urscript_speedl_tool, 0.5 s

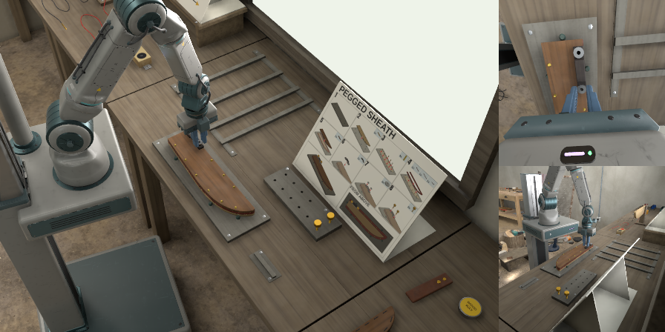R -160 1322 1269, 1 100 0, 83 0 55, 17. Base. Camera 2190, -1 75 66, 100 1 0

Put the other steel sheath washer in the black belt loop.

speedl(in_tool([0.002, 0.001, 0.018, 0.00, 0.00, 0.00]), a=5)
rq_move(255)
set_base([0.000, 0.000, 0.000])
